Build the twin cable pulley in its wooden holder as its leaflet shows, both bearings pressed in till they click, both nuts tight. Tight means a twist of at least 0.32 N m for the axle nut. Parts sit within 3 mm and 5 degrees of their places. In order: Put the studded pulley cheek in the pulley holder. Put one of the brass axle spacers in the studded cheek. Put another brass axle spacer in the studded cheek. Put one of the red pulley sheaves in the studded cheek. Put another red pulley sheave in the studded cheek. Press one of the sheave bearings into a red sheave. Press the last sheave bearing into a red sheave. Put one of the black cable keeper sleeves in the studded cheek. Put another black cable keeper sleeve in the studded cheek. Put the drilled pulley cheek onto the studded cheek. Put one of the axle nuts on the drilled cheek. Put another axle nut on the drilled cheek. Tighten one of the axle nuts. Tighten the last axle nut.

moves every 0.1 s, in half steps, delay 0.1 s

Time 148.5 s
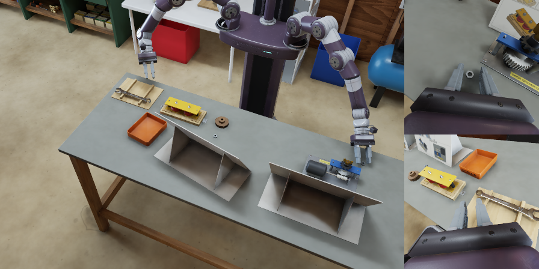C549 R435834631516559421402500480023e470748687 L690858514501555416400500499038e662777603

hold
hold
L501498502498500501462
hold
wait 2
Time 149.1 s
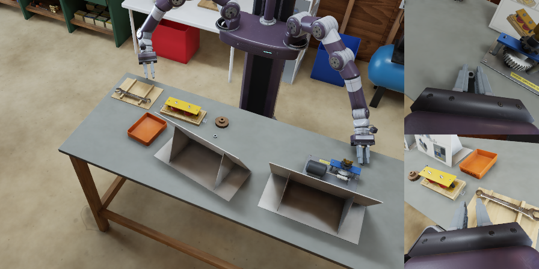C549 R435834631516559421402500480023e470748687 L690858514501554416400500498019e662777603

L499492503
L499468503
L495444504500502500500
L473436513502508499500
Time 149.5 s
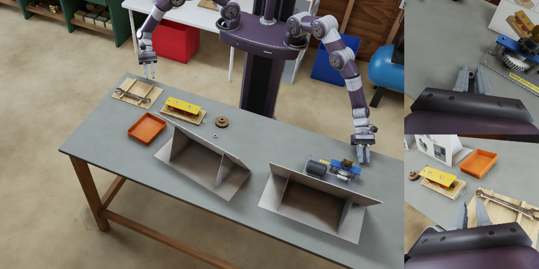C549 R436834631516559421402500480023e470748687 L690855514501554416400500498019e661775603

L444440522500514500500
L410458534500522500500
L386476544500528500500
L375482548501532502500
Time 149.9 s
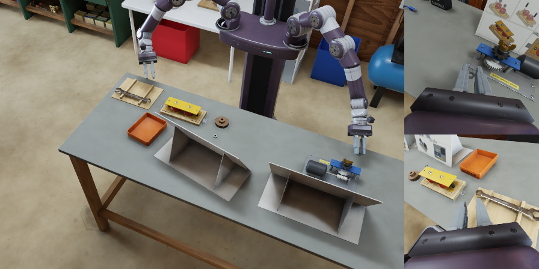C549 R435834631516559421402500480023e470748687 L679844518494554416400501507019e657761606

L376484550501532502500
L376484550501532502500
L376484550501532502500
L376484550501532502500
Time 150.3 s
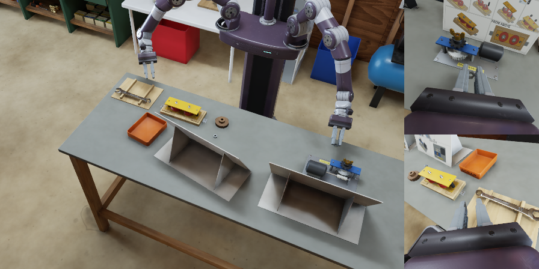C549 R435834631516559421402500480023e470748687 L652840528477554419404501528019e648751610

L374484553500532500500
L374484553500532500500
L376484552501532502500
L376484552501534502500
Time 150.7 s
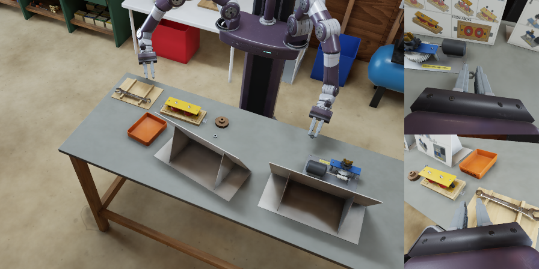C549 R435834631516559421402500480023e470748687 L626837538460555426412501548019e639745613

L377484554501532502500
L378484556501532502500
L378482556499532503500
L378484556501532502500
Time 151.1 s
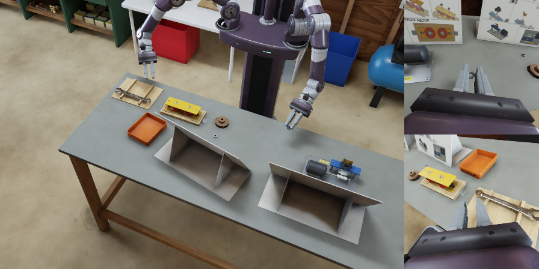C549 R435834631516559421402500480023e470748687 L600833549445555437425501566019e628740616

L378484556501532502500
L380482555501532502500
L380482555501532502500
L389482551501530502500
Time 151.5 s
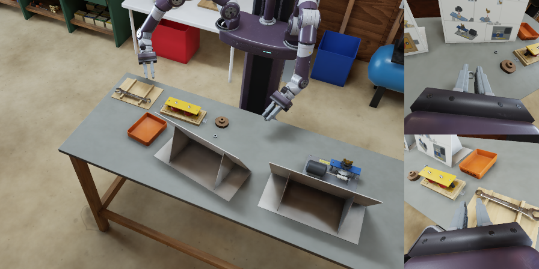C549 R435834631516559421402500480023e470748687 L574830560432555451441501581019e617737619

L400484547501528502500
L417486540501522502500
L434490534501518502500
L454490524498514501500
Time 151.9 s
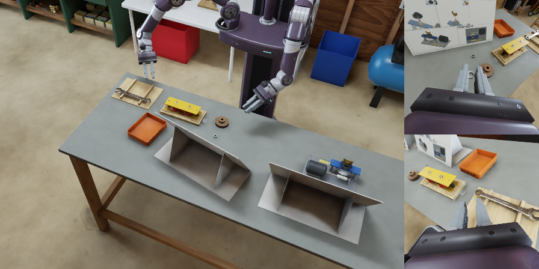C549 R435834631516559421402500480023e470748687 L552827569424555464458500591019e608735621

L468492517498510501500
L485496510
hold
hold
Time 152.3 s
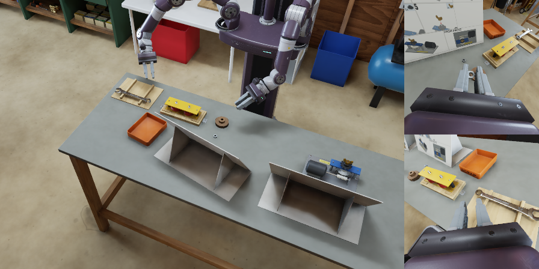C549 R435834631516559421402500480023e470748687 L544826572422554470464501593019e604735622

hold
hold
hold
L504498500
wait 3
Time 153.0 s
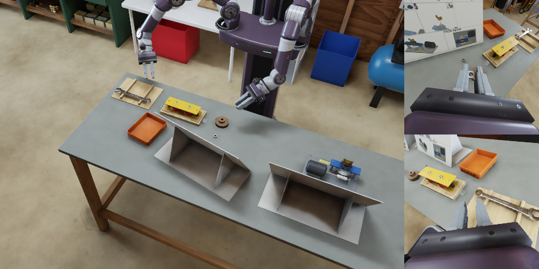C549 R435834631516559421402500480023e470748687 L545826572422554470464501593019e604735622

B500497500
B501488500
B501476500
B502463500
B503452501
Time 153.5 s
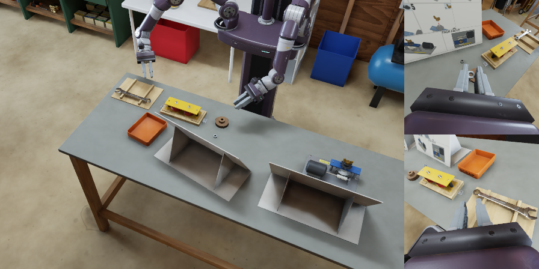C549 R432833632515559421402499480023e465748689 L541826574421554470464500593019e600735624

B503445501
B503442500
B503440500
B503442501
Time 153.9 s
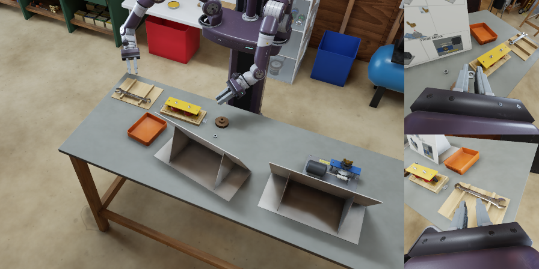C549 R409834641516559421402500480023e444748697 L519826582422554470464501593019e579735632

B503447501
B503455500
B502467500
B501479500
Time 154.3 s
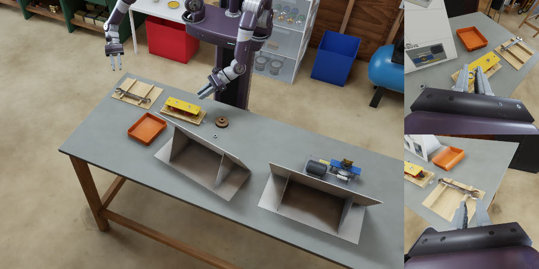C549 R388834649516559421402500480023e423748704 L497826590422555469464501593019e558735640

hold
L509498501501502502500
hold
hold
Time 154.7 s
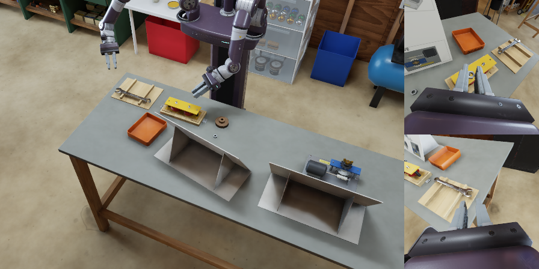C549 R384834650516559421402500480023e418747706 L493826592422554470465501593019e553735641

hold
hold
hold
hold
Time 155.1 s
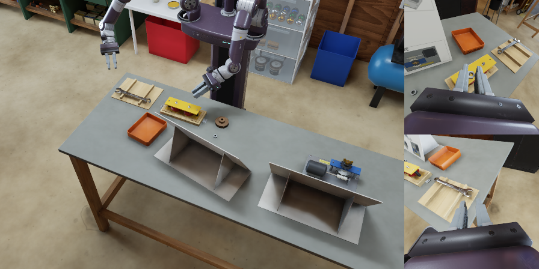C549 R383834650516559421402500480023e418748706 L493826592421554470465501594019e553735641

hold
hold
L485516495
L472536489
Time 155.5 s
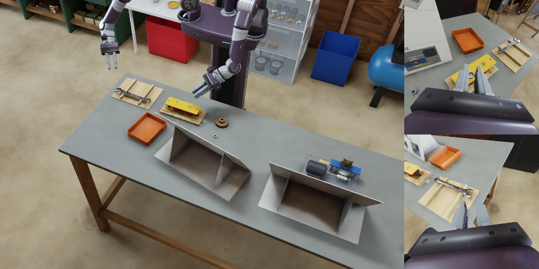C549 R384834650516559421402500480023e418748706 L493826592421554470465501594019e553735641

L469542486
L476536488500498500500
L487530494
L497522499
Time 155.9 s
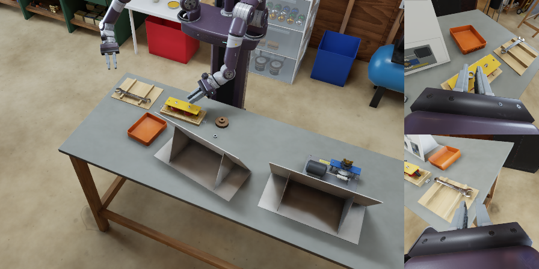C549 R383834650516559421402500480023e418748706 L486835589422554470465500594019e547744637

L503514501500500500500
L503510501
hold
L503502501
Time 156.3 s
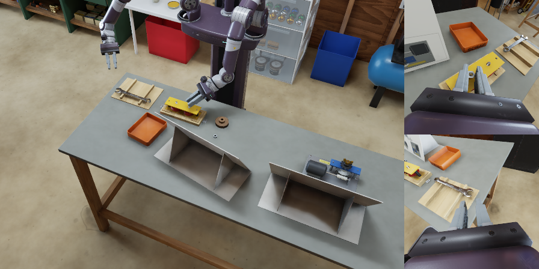C549 R384834650516559421402500480023e418748706 L486838589422554470465500594019e547746636

hold
L503498501
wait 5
L503500501
hold
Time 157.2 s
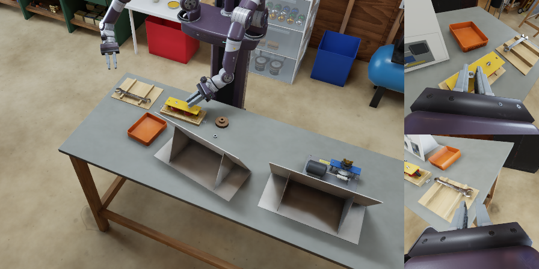C549 R383834650516559421402500480023e418748706 L486839589422555470465500594019e547747636

L501502502
L503506501
L503508501
L503506501
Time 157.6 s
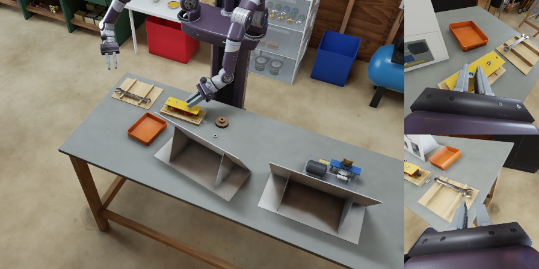C549 R383834650516559421402500480023e418748706 L486840589422555470465500594019e547747636

hold
hold
hold
L503500501500500500510
hold
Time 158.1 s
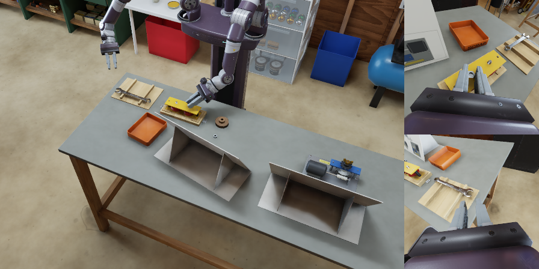C549 R383834650516559421402500480023e418748706 L486841589422554470465500594019e547748635

hold
hold
L504484500
L508460499
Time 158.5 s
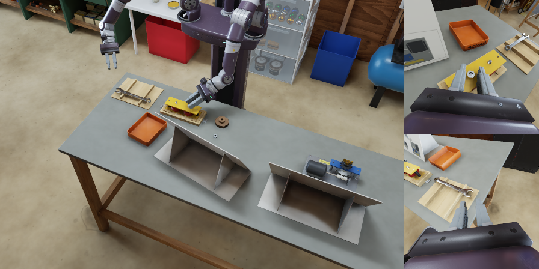C549 R383834650516559421402500480023e418748706 L486841589422555470465500594029e546748635

L532456483500502500500
L569478463500506500500
L599500445500510500500
L611512438502510499500
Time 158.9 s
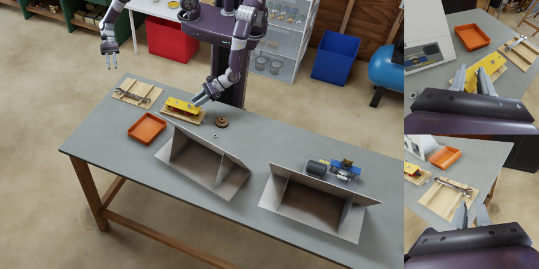C549 R383834651516559421402500480023e418748706 L496835584421555472467500594029e552743634

L615516437501510497500
L617516438499510498500
L612514440499510498500
L605512445499510498500
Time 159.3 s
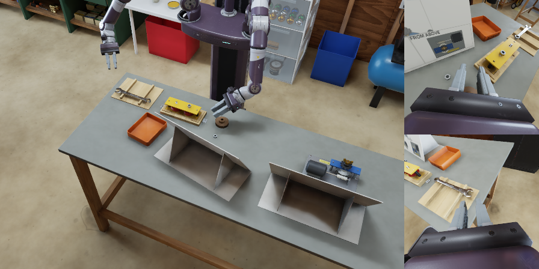C549 R383834650516559421402500480023e418748706 L520838571419555479475500597029e566748623

L591510452501508497500
L573508461501506497500
L553506471499504498500
L536504482
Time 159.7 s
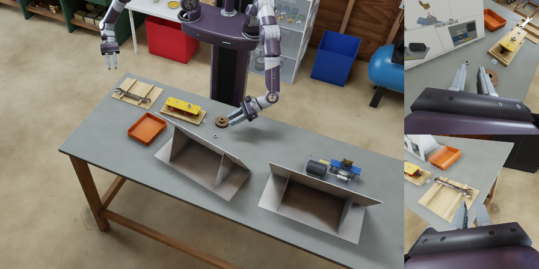C549 R384834650516559421402500480023e418748706 L538840561419556484481499598029e578755616

L522502490
L509500496500500500500
hold
hold
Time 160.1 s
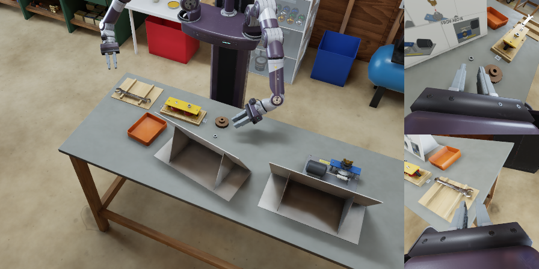C549 R384834650516559421402500480023e418748706 L541841559419556485481499598029e581758614

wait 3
L498496501
hold
L501498502
hold
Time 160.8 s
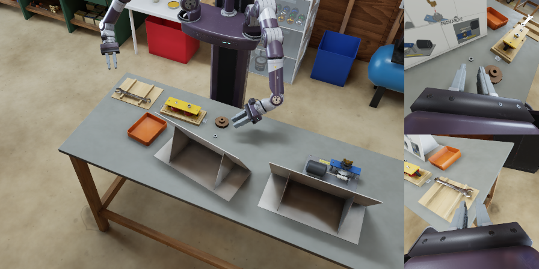C549 R384834650516559421402500480023e418748706 L541841559419557485481500598029e581758614

hold
L478512498500506500510
L450528493498514501500
L431540488498518501500
L424544486500518500500
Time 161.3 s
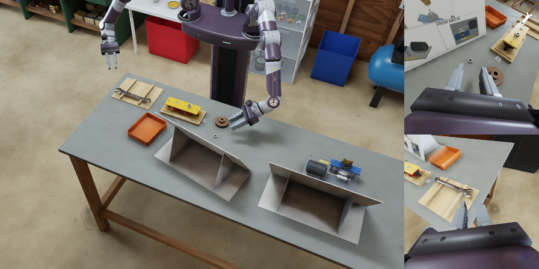C549 R384834650516559421402500480023e418748706 L536844558418556489486500599039e578762612

L432542490500516500500
L448536494498512501500
L466530496
L480524499
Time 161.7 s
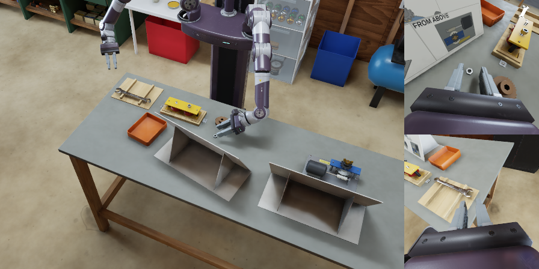C549 R383834650516559421402500480023e418748706 L522853555417556499499500600039e570775608

L489516500
L494510500
hold
hold
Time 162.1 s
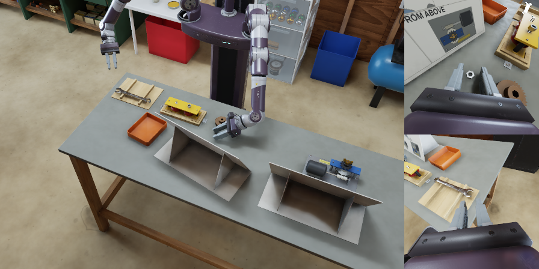C549 R384834650516559421402500480023e418748706 L518857555417556499499500600039e568780608

hold
hold
hold
L501498502500500500462
hold
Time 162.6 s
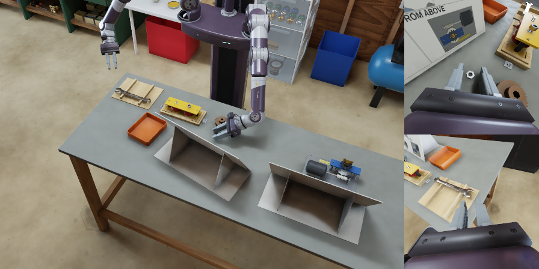C549 R384834650516559421402500480023e418748706 L518857555417556499499500600036e568780608

hold
hold
L503484501
L503456501
L495428508500498500500
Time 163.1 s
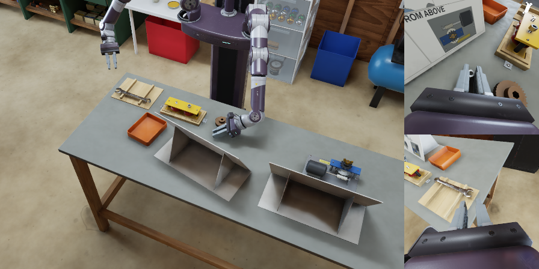C549 R384834650516559421402500480023e418748706 L518856555417556499499500600016e568779608

L480410525500494500500
L460412546500488500500
L442428565503484501500
L428450581503484501500
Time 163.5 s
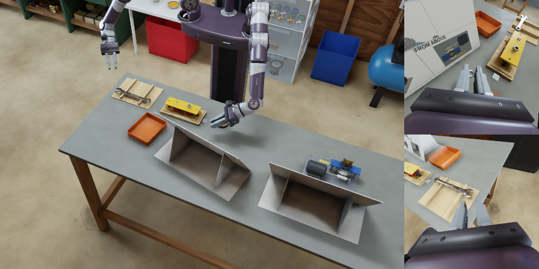C549 R384834650516559421402500480023e418748706 L514840559418556493493501600016e565759613

L421466590501486502500
L418474594500488500500
L418476594502488499500
L422480588503486501500
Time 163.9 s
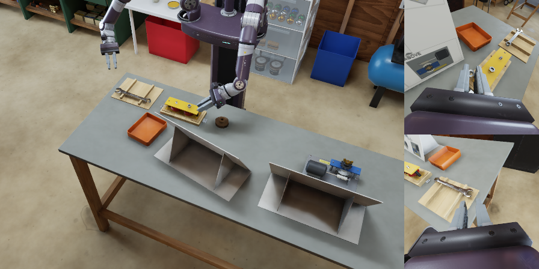C549 R383834650516559421402500480023e418748706 L497832577419556484481501598016e555744627

L432488580501486502500
L446502566501488502500
L461516549501488502500
L472520532500490500500
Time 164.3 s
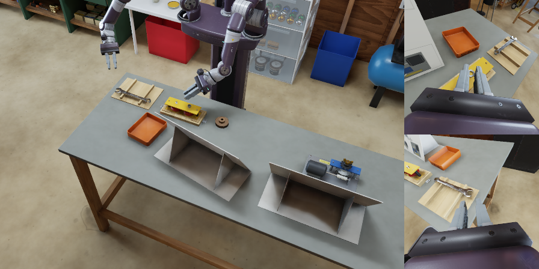C549 R383834650516559421402500480023e418748706 L481829594421556476471500596016e547739641

L481516522500492500500
L489508515
L497502508500498500500
hold
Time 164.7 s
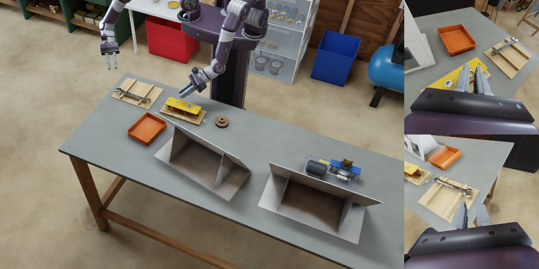C549 R383834650516559421402500480023e418748706 L476833599423556471465500594016e543742645

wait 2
L503498501
L503498503
L505498502
hold
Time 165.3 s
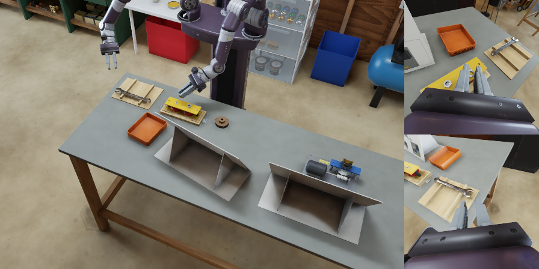C549 R383834650516559421402500480023e418748706 L476833599423557471465500594016e543742645

hold
hold
L482506492
L464512484499500503500
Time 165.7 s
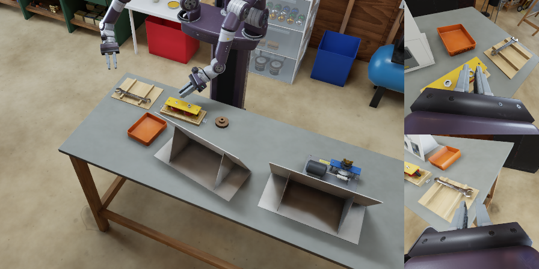C549 R384834650516559421402500480023e418748706 L475834599423557471465500594016e542742645

L469516486
L486518492
L499514498
L503510501
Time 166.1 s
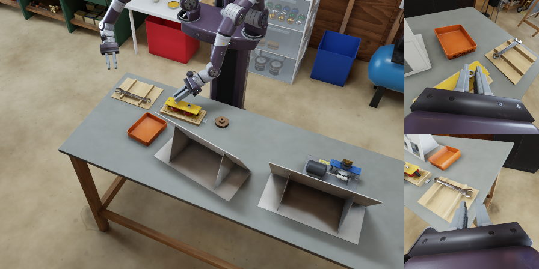C549 R383834650516559421402500480023e418748706 L470838596422556471465500594016e539746643

L503506501
hold
hold
hold
hold
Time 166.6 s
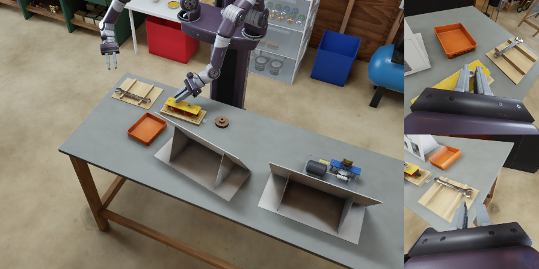C549 R383834650516559421402500480023e418748706 L470839596422556471465500594016e539748642

L503498503500498500500
hold
hold
hold
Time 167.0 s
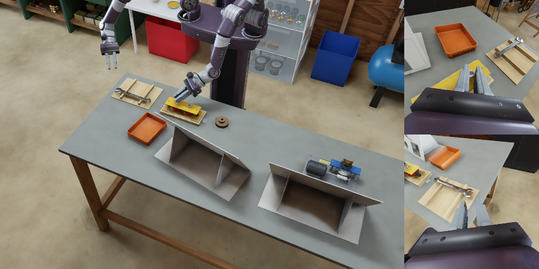C549 R383834650516559421402500480023e418748706 L470839597423556470464500593016e539748643

L503502501
L503506501
L503506501
L503506501
hold
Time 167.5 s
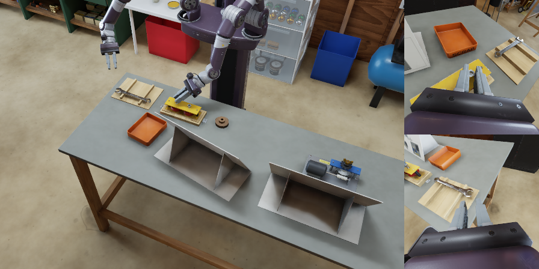C549 R383834650516559421402500480023e418748706 L470840597422556470464500593016e538749642

L504500500499500498500
hold
hold
hold
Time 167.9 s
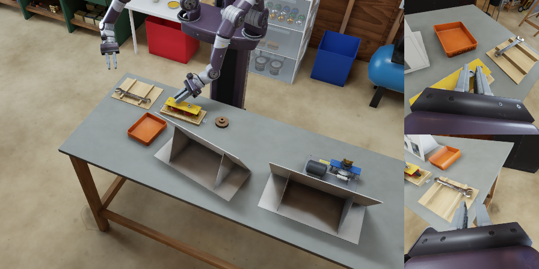C549 R383834650516559421402500480023e418748706 L470840597423556470464500593016e538749642

R503496501500500500505 L504500500500500500512
hold
R503498501
hold
